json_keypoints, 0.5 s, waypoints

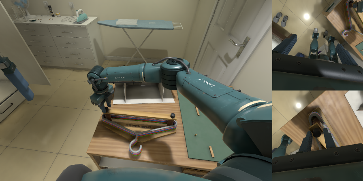R 542 -60 133, -1 -1 -100, 61 -79 1, 32. L 380 165 445, 0 0 -100, 0 -100 0, 110. Base. Head -24 43. Camera 105 -34 639, 67 -30 -68, -41 -91 0
{"right": {"points": [542.5, -58.3, 253.0, 526.0, -39.4, 132.8, 557.5, -80.5, 133.2]}, "left": {"points": [380.1, 164.9, 565.2, 380.3, 99.9, 445.3, 380.2, 229.9, 445.2]}, "base": [0.0, 0.0, 0.000], "head": [-0.420, 0.752]}

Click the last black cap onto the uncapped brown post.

{"right": {"points": [541.1, -55.9, 271.0, 524.9, -36.8, 150.8, 556.5, -77.8, 151.2]}, "left": {"points": [380.0, 164.8, 564.9, 380.3, 99.7, 444.9, 380.1, 229.7, 444.8]}, "base": [0.0, 0.1, 0.001], "head": [-0.418, 0.752]}
